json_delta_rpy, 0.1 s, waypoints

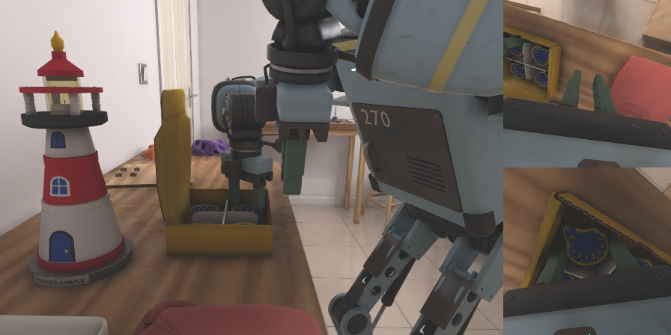R 436 -40 26, 0 0 -100, -39 92 0, 63. L 475 242 178, -8 -25 -96, 32 91 -26, 20. Base. Camera 651 587 287, -33 -91 -25, -94 34 1

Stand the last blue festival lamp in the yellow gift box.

{"right": {"position": {"x": 0.0, "y": 0.0, "z": 3.0}, "rotation": {"roll": -0.2, "pitch": 0.1, "yaw": 0.1}, "grip": 0.62}, "left": {"position": {"x": 0.2, "y": -0.4, "z": 0.1}, "rotation": {"roll": -0.8, "pitch": -3.9, "yaw": -16.0}}, "base": {"forward": -0.2, "left": 0.5, "turn_left": 0.0}}
